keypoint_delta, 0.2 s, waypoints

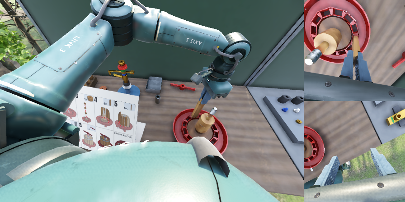R 478 224 65, 10 96 25, 93 0 -37, 66. L 210 343 289, 0 100 0, -14 0 99, 7. Base. Head 22 50. Camera 535, 0 77 64, 100 0 0

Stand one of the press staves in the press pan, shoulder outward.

R500500500 L500505499501500495499500507 B500500500 E500500
